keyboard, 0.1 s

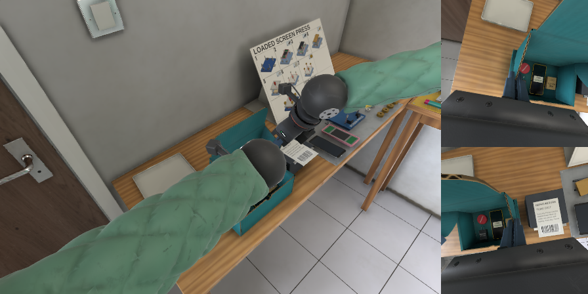R 121 464 502, -31 89 35, 75 -1 67, 2. L -28 485 367, -33 85 42, 79 0 61, 2. Base. Camera 639, -6 68 73, 100 9 0

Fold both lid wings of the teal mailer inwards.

R> d3 f6 s5 i3 e1 j3 z2 L> d3 f5 s2 i3 q1 j2 z2
